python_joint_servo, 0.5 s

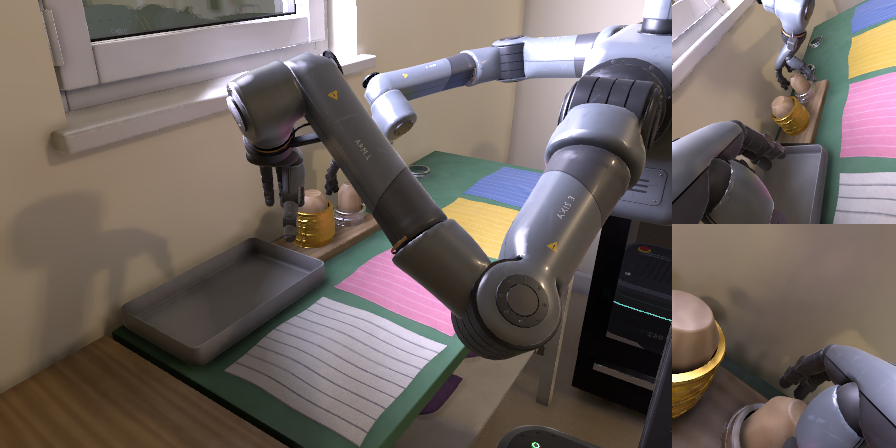R joints 75 38 -73 89 -135 75 -101, 600 2 868, 2 -1 -100, 99 -13 2, 88, tips 17 -6 123, 28 99 125, 6 99 125, -13 40 67. L joints 1 56 29 120 92 -98 -30, 448 392 1004, 0 -1 -100, -60 80 -1, 96, tips 17 13 122, 29 -106 123, 6 -107 125, -18 -107 121. Torso joints 612. Base. Camera -34 967 1344, 52 -74 -43, -83 -56 -3
right.servo_j([1.307, 0.668, -1.281, 1.548, -2.354, 1.313, -1.762])
right.gripper.move(0.088)
right.move_thumb(0.017, -0.006, 0.123)
right.move_index(0.028, 0.099, 0.125)
right.move_middle(0.006, 0.099, 0.125)
right.move_ring(-0.013, 0.040, 0.067)
left.servo_j([0.020, 0.983, 0.504, 2.086, 1.605, -1.716, -0.518])
left.gripper.move(0.096)
left.move_thumb(0.017, 0.013, 0.122)
left.move_index(0.029, -0.106, 0.123)
left.move_middle(0.006, -0.107, 0.125)
left.move_ring(-0.018, -0.107, 0.121)
torso.move(0.612)
base.move(0.000, 0.000, 0.000)

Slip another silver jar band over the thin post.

right.servo_j([1.359, 0.759, -1.213, 1.621, -2.280, 1.443, -1.734])
right.move_ring(-0.013, 0.040, 0.066)
left.servo_j([0.024, 0.986, 0.504, 2.086, 1.608, -1.719, -0.514])
torso.move(0.610)
